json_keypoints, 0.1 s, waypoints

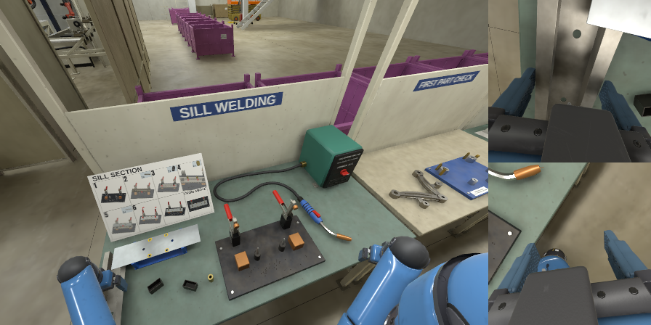R 290 -515 199, 20 -28 -94, -59 -80 11, 94. L 421 444 43, 0 0 -100, 17 -99 0, 94. Base. Camera 113 -15 887, 74 -14 -66, -18 -98 0
{"right": {"points": [265.5, -481.3, 311.8, 323.1, -469.3, 192.7, 256.2, -560.8, 205.7]}, "left": {"points": [420.8, 444.1, 163.1, 430.2, 387.9, 43.1, 411.1, 500.3, 43.2]}, "base": [0.0, 0.0, 0.000]}

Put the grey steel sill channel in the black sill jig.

{"right": {"points": [266.7, -481.0, 312.2, 323.5, -468.0, 192.8, 257.5, -560.1, 205.9]}, "left": {"points": [420.2, 444.4, 153.4, 429.8, 388.3, 33.3, 410.7, 500.7, 33.5]}, "base": [0.3, -0.7, -0.001]}
